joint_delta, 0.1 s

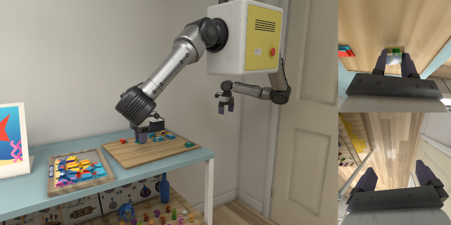R joints -8 38 -7 118 37 -101 22, 338 -356 940, 0 0 -100, 0 -100 0, 94. L joints -8 54 -23 120 43 -85 -61, 307 351 924, 0 0 -100, -99 14 0, 36. Torso joints 520. Base. Camera -565 892 1287, 75 -62 -23, -64 -77 -2

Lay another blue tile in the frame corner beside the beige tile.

R500501501501501499500500 L482491585445530495632496 T499 B500500500
